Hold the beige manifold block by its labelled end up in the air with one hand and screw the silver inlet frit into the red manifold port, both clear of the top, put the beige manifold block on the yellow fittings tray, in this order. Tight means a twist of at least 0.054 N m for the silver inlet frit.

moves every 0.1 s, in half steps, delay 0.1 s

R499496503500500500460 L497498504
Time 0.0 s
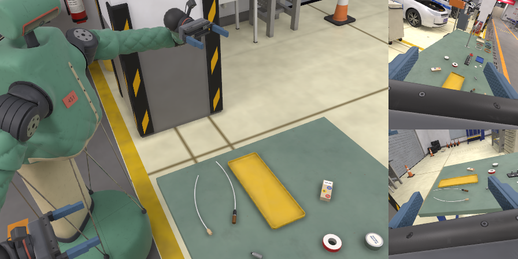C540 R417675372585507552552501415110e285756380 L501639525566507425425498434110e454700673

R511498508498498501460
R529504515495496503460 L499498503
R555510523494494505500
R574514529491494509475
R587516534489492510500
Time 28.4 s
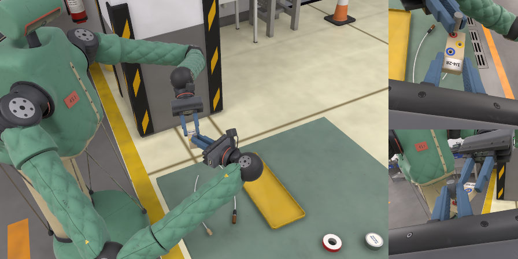C540 R478695465426500568568500574012e409739382 L476702476513553416401500485032e471713640

R496500502
R496500502
R498500501
R498500501
R498500501
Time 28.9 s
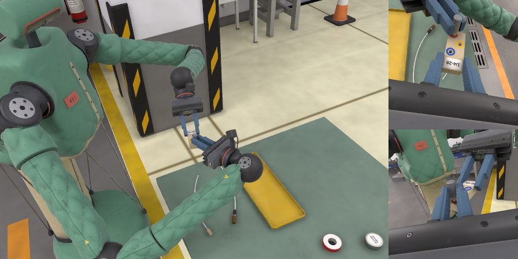C540 R478696465426500567567500574012e409740382 L476702476513553416401500485032e471713640

R498500501
R498500501
R498498501
R498496501
L498496501
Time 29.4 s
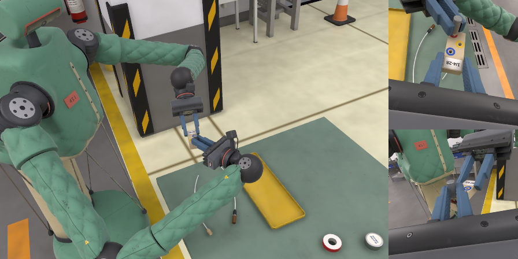C540 R478696465426500567567500574012e409740383 L476702476513554416401500485032e471713640

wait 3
R498498501500502500500
R499498503500516500500
R499498503500530500500
R498498501500538500500
R498498501500538500500
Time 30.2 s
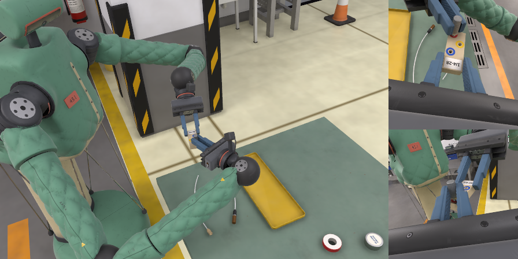C540 R478696465434500575575500566012e405741380 L476702476512553416401500485032e471713640

R501500502498540501500
R501498502498538501500
R501498502498538501500
R499498503500538500500
R499498503500540500500
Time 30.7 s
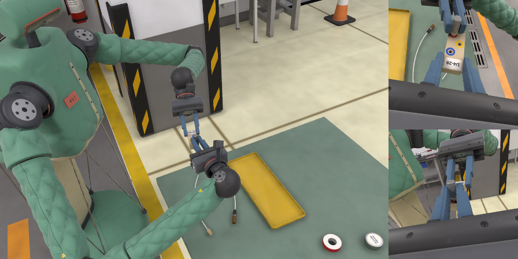C540 R479696465466500594594500534012e387744370 L476702476512554416401500485032e471713640

R499498503500536500500
R501496502500524500500
R499496503
R500494504
hold
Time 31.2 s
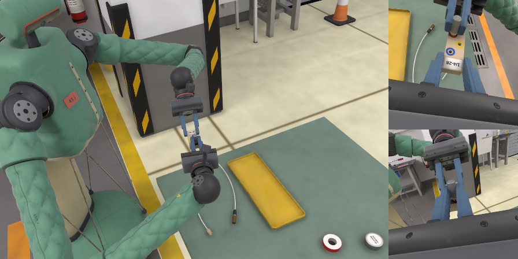C540 R479696465487500599599500513012e378744366 L475702476513554417401500485032e471713640

hold
R496496502500500500500
hold
hold
R499496503
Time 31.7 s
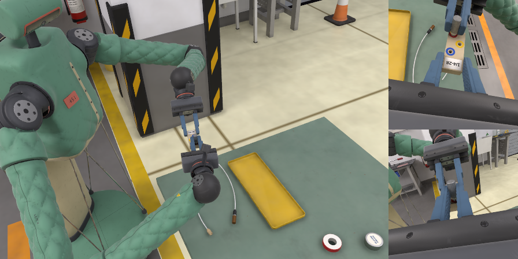C540 R479696465487501599599500513012e378744366 L475702476513553416401500485032e471713640

hold
R499496503500500500513
hold
hold
hold
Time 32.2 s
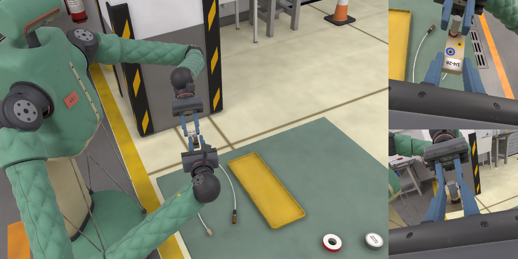C540 R479696465487501599599500513025e379744366 L476702476513553416401500485032e471713640

hold
R497496504493500499500
R497498504484500499500
R498496501476500496500
R498498501470500497500
R498498501464500495500
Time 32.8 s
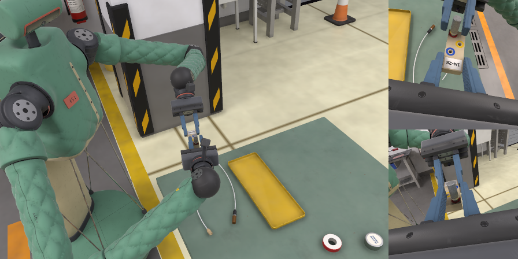C540 R479696465487516598599500513025e381737362 L476702476513553416401500485032e471713640

R499498503463500496500
R498498501463500496500
R498498501463500496500
R498498501462500494500
R498496501462500494500
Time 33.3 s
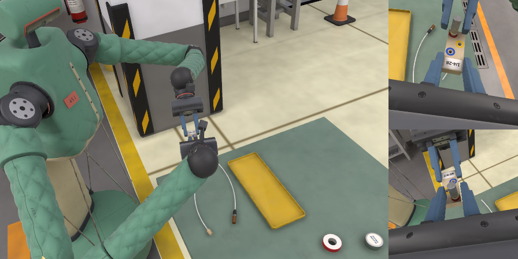C540 R479696465488544589599500513025e387725357 L476702476513553416401500485032e471713640

R498496501460500495500
R498496501463500496500
R498496501463500496500
R498496501463500496500
R498496501460500495500
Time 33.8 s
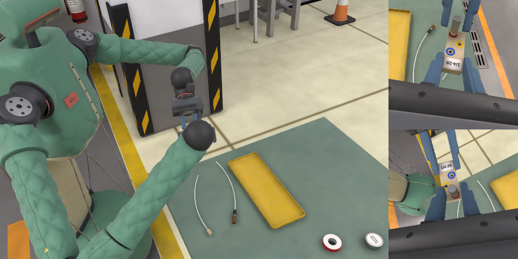C540 R479696465491574567599500513025e397710355 L476702476513553416401500485032e471713640

R498496501462500494500
R498496501463500496500
R497496499463500496500
R498496501463500496500
R498496501462500494500e545454516
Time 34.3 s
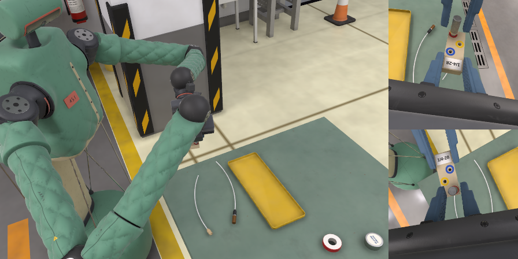C540 R479696464495592539599500513025e407699357 L476702476513553416401500485032e471713640

R498496501462500494500e544436513
R498494501463500496500e539426508
R498494501463500496500e537424507
R498494501467500496500e535430512
R498494501476500496500e524442509
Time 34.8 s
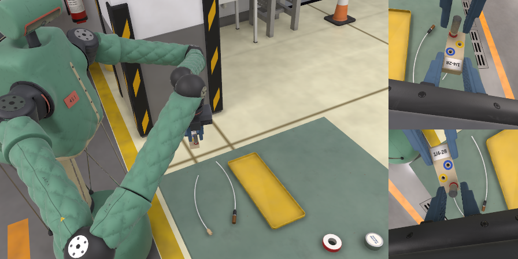C540 R479696464499600507599500513025e416681359 L476702476513553416401500485032e471713640

R498494501484500499500e516458506
hold
hold
hold
hold
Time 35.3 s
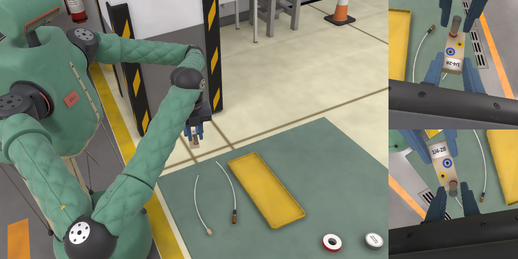C540 R479696464500600500599500513025e418675360 L476702476513553416401500485032e471712640

R497498504500500500496e503494501
R497500504500500500475e503486501
Re504490503
hold
hold
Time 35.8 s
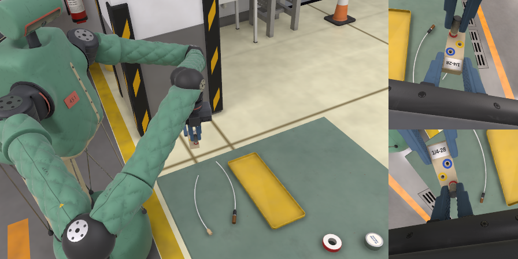C540 R479696464500600500599500513012e418672359 L476702476513553416401500485032e471713640

R498498501500506500500
R499498503500540500500
R499498503500578500500
R499498503499600498500
R496498502500604500500
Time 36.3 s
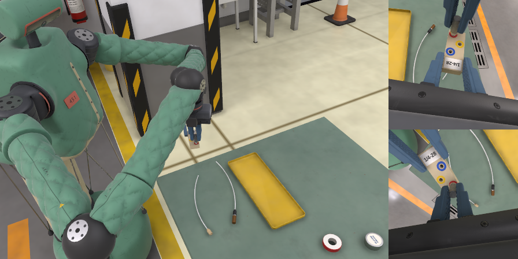C540 R479696464500600500595500468012e418672359 L476702476513554417401500485032e471713640

R496496502500606500500e504498503
R498498501500604500500
R499498503500606500500
R499496503498602501500
R498496501498604501500e503492501
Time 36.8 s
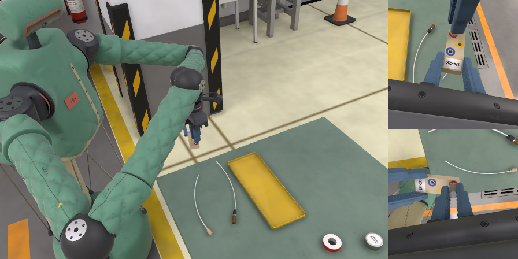C540 R479696464500600500531500405012e417671359 L476702476513554417401500485032e472713640

R498498501500604500500
R496498502500604500500
R496500502501604502500
R499498503501606502500
R499498503500604500500
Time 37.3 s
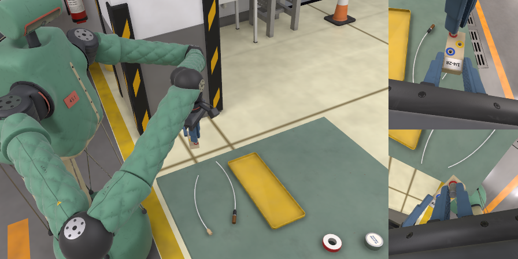C540 R479696464500600500441500419012e417670358 L476702476513554417401500485032e471712640

R499496503500602500500
R496496502500604500500e504498503
R498498501501604502500
R498498501501596502500
R499496503500564500500
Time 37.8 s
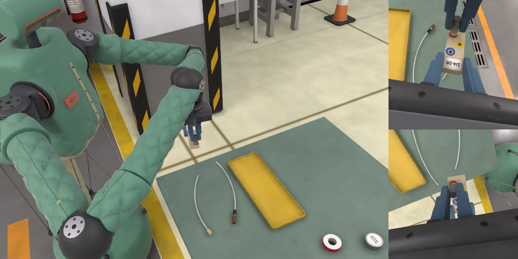C540 R479696464500600500400500495012e417668358 L476702476513554417401500485032e472713640

hold
hold
hold
R498498501500500500510
R498498501500500500509
hold
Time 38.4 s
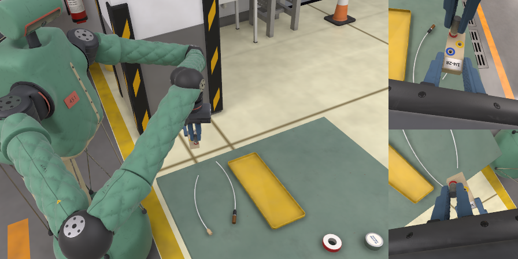C540 R479696464500600500400500507015e417668358 L476702476513554417401500485032e472713640

hold
R498496501502492499500
R498496501500456500500e504502503
R496498502500414500500
R497498504500390500500
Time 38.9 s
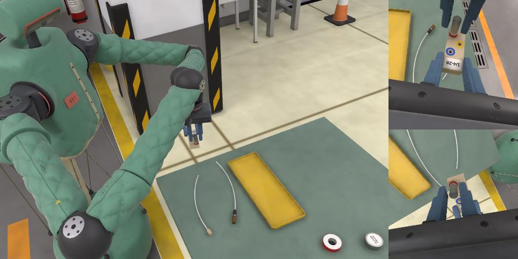C540 R479696464500600500401500486021e417668358 L476702476513553416401500485032e471713640

R499498503500388500500
R499496503500386500500e507506506
R498496501500386500500
R498496501500386500500
R498496501501384497500
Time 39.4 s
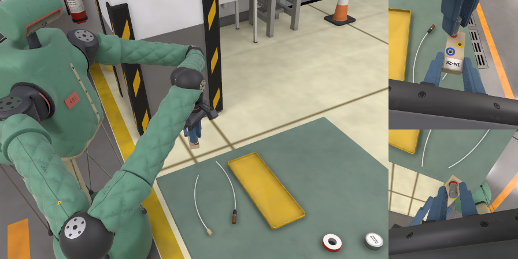C540 R479696464499600500458500409021e417669359 L476702476513553416401500485032e472713640

R496498502502384499500
R496498502500384500500e504510505
R499498503500384500500
R499498503499386498500
R496498502499386498500e504508505
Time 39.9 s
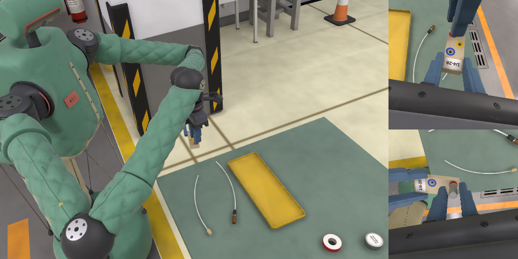C540 R479697464500600500564500424021e417672359 L476702476513553416401500485032e471713640

R498496501500386500500
R498496501500386500500
R499498503500388500500
R497498504500384500500
R498498501500386500500e504504505
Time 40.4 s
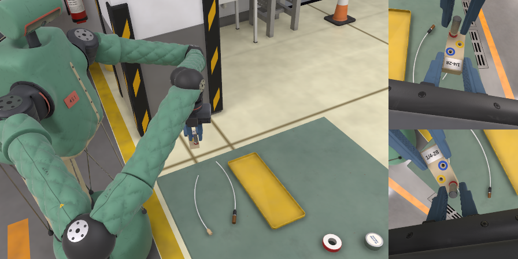C540 R479696464500600500600500504021e418673359 L476702476513553416401500485032e471713640

R498496501500386500500
R498496501500388500500
R497498504500386500500
R498498501500386500500
R498496501500386500500
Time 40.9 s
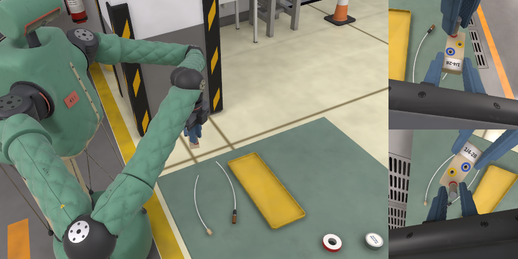C540 R479696464500600500548500587021e418674359 L476702476513553416401500485032e471713640

R498496501500388500500e504504503
R499496503500384500500
R498496501500386500500
R498496501500388500500
R496498502499392498500
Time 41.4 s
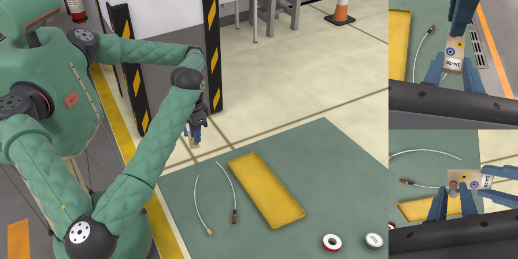C540 R479696464500600500443500582021e418675360 L476702476513553416401500485032e471713640

R497498504499430498500
hold
hold
R498498501500500500479
hold
hold
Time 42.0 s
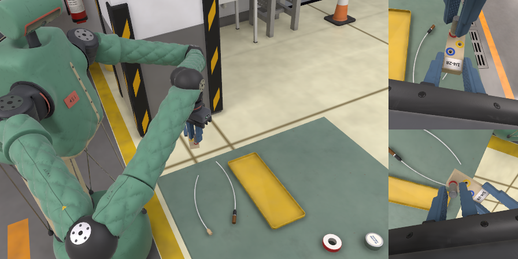C540 R479696464500600500420500561021e418675360 L476702476513553416401500485032e471713640

hold
hold
hold
R498496501500508500500
R498496501500546500500e504498503
R498496501500588500500
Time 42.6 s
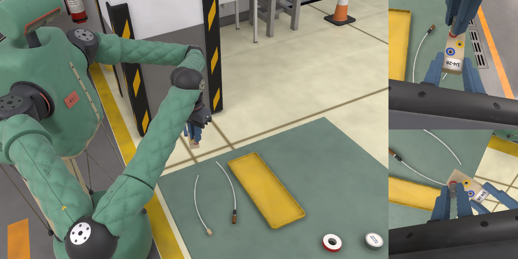C540 R479696464500600500422500562012e418675360 L476702476513553416401500485032e471713640

R498496501501608502500
R498496501500614500500
R498498501500616500500e500498500
R497498504500614500500
R497496504500612500500
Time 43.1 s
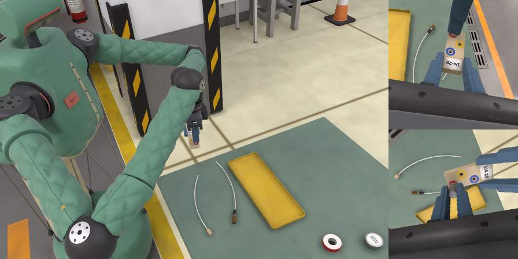C540 R479696464500600500501500600012e418674360 L476702476513553416401500485032e471713640

R497498504500614500500
R498496501500614500500
R498496501502614499500e499496498
R498498501502614499500
R499496503500614500500
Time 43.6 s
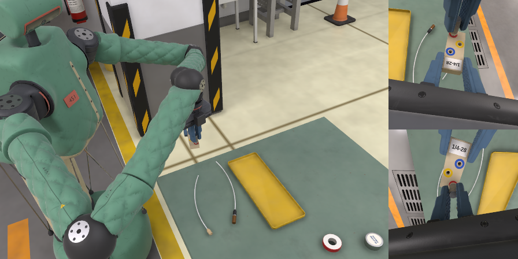C540 R479697464500600500590500544012e417672359 L476702476513553416401500485032e471713640

R499496503501616502500
R497498504500614500500
R496498502500614500500e504498503
R496498502500614500500
R498498501500616500500
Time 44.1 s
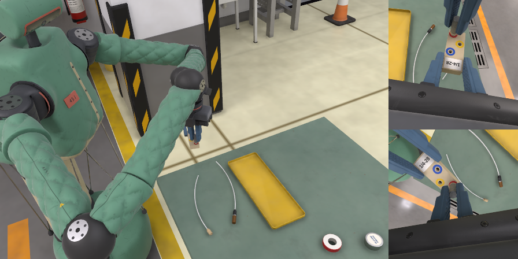C540 R479697464500600500590500456012e418672359 L476702476513553416401500485032e471713640

R499496503500616500500
R499496503500614500500
R499498503500614500500
R498498501500614500500e500496500
R498498501500614500500
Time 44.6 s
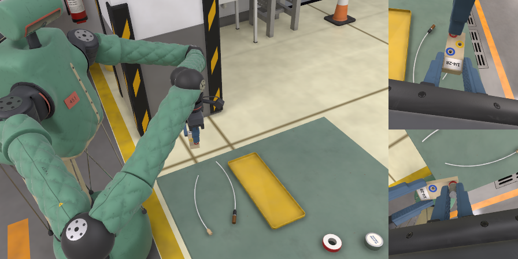C540 R479697464500600500509500400012e417671359 L476702476513554417401500485032e472713640

R496496502500614500500
R497500504500614500500
R499496503500612500500
R499496503500616500500e502498499
R498498501500614500500
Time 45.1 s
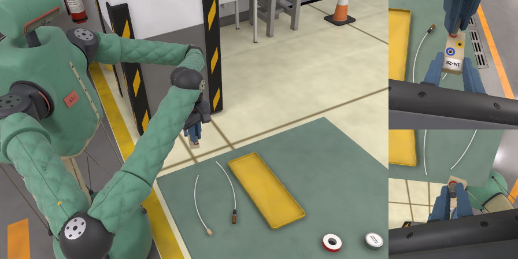C540 R479697464500600500415500448012e417669358 L476702476513554417401500485032e471713640

R498498501500608500500
R498496501500570500500
R498496501500528500500
hold
hold
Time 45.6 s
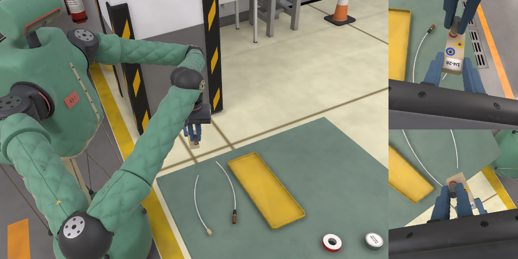C540 R479697464500600500400500507012e417669358 L476702476513554417401500485032e472713640

R499498503500500500510
R499498503500500500509
hold
hold
R496496502500492500500
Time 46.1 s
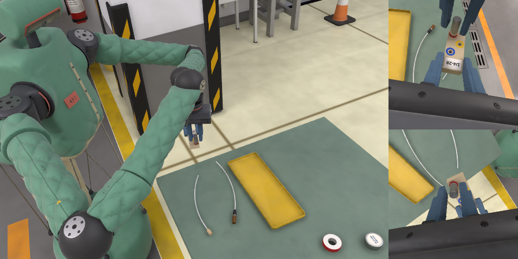C540 R479697464500600500400500508021e417669358 L476702476513553416401500485032e471713640

R496496502500454500500
R498496501500414500500e504504503
R499498503500390500500
R498498501500386500500
R496498502500386500500
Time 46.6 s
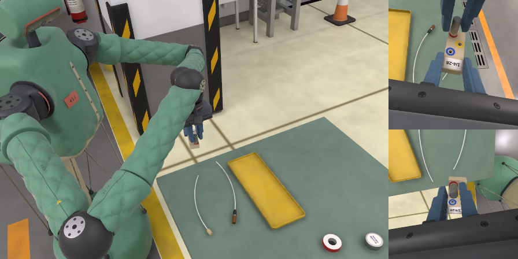C540 R479697464500600500414500449021e417669358 L476702476513553416401500485032e471713640

R498496501502386499500
R497498504502386499500e504506505
R499498503499386498500
R498496501499388498500
R498498501500386500500
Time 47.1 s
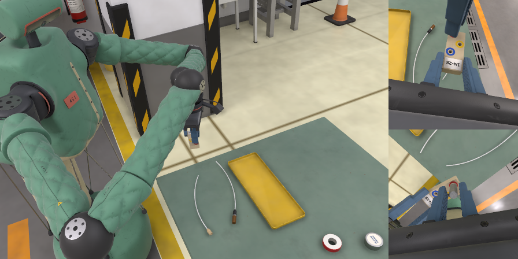C540 R479697464500600500508500400021e417670359 L476702476513553416401500485032e471713640

R496498502500386500500
R499496503500386500500
R499496503500386500500e507506506
R498496501500386500500
R496496502500384500500
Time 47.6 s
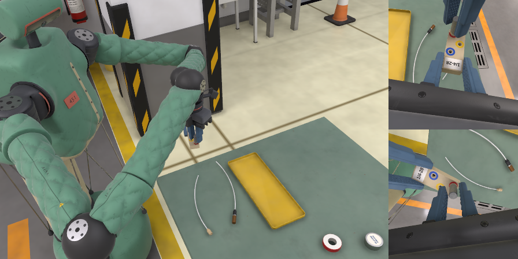C540 R479697464500600500584500445021e418672359 L476702476513553416401500485032e471713640

R496496502502384499500
R499498503502384499500e504506505
R498498501499388498500
R498498501499388498500
R496498502500386500500
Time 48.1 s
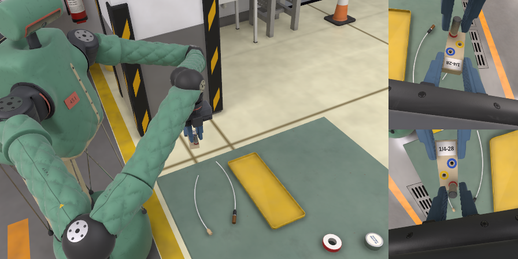C540 R479697464500600500590500543021e418673359 L476702476513553416401500485032e472713640

R499498503500384500500
R499496503500384500500e504506503
R498496501500386500500
R498496501500388500500
R496498502500386500500
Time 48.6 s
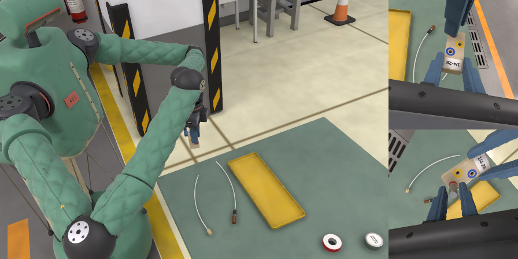C540 R479697464500600500511500599021e418674359 L476702476513553416401500485032e471713640

R499496503499384498500
R498498501499386498500e504504505
R498498501500392500500
R498496501500432500500
R499496503500472500500
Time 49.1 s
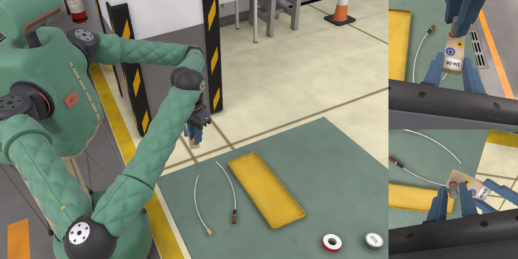C540 R479697464500600501424499565021e418675359 L476702476513553416401500485032e471713640

hold
R496498502500500500479
hold
hold
hold
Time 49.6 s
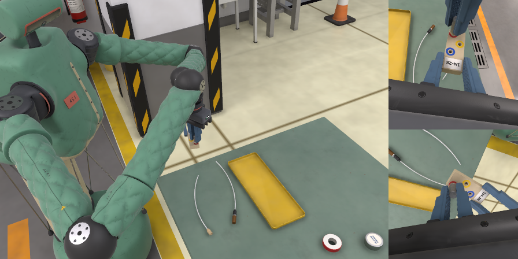C540 R479697464500600501421499561012e418675360 L476702476513553416401500485032e471713640

R498498501500508500500
R498498501500546500500
R498496501498588501500
R499496503498608501500
R499498503500612500500e504496503
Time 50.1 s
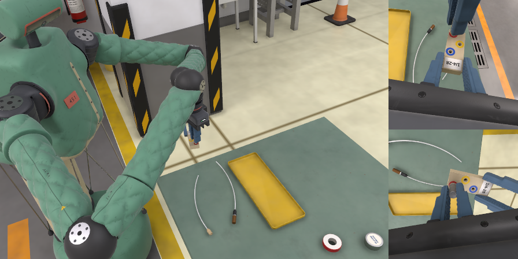C540 R479697464500600500452500588012e418675360 L476702476513553416401500485032e471713640

R498498501500614500500
R498496501500614500500
R496496502500614500500
R497498504500612500500
R499498503500614500500
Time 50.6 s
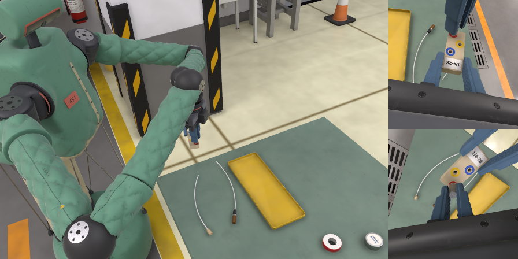C540 R479697464500600500556500583012e418674359 L476702476512554416401500485032e471713640

R499498503501616502500e504498503
R498498501501616502500
R496496502500614500500
R496498502500616500500
R499498503500616500500
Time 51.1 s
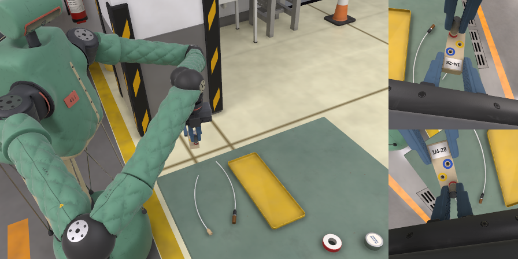C540 R479697464500600500600500504012e417673359 L476702476513554416401500485032e471712640

R499498503500614500500e503498501
R499498503500614500500
R496496502500614500500
R496496502500614500500
R498498501500614500500
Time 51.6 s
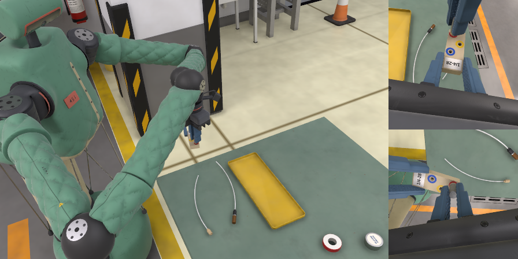C540 R479697464500600500557500418012e417672359 L476702476513554417401500485032e471713640

R499498503500616500500e503498501
R499498503500616500500
R499496503500616500500
R498498501500614500500
R498498501500614500500
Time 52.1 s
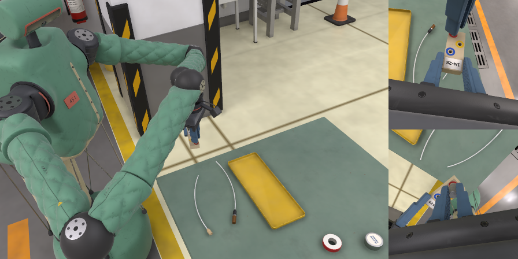C540 R479697464500600500459500409012e417670359 L476702476513554417401500485032e472713640

R498498501500614500500e504498503
R499498503500612500500
R499498503500614500500
R499496503500606500500
R496498502500570500500
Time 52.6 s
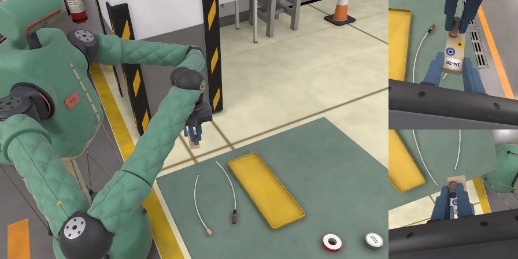C540 R479697464500600500401500486012e417669358 L476702476513554417401500485032e472713640

hold
hold
R499496503500500500500
hold
R498498501500500500510
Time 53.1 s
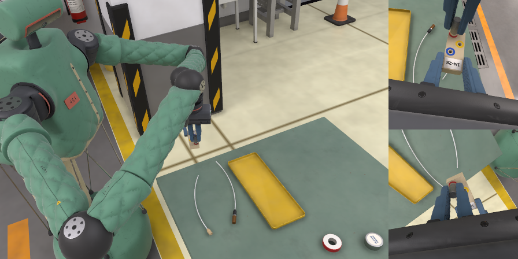C540 R479697464500600500400500507012e417669358 L476702476513554417401500485032e472713640

R498498501500500500509
hold
hold
R497496504500492500500
R497496504500454500500
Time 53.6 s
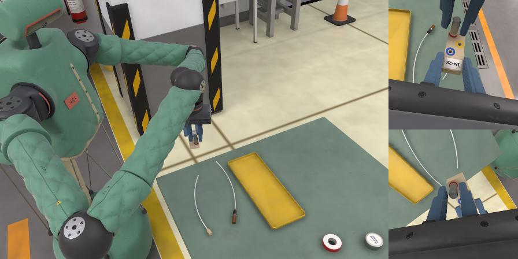C540 R479697464500600500400500506021e417669358 L476702476513553416401500485032e472713640

R498498501500414500500
R498498501500392500500
R498498501499386498500
R497496504501384497500e504510505
R496498502500388500500
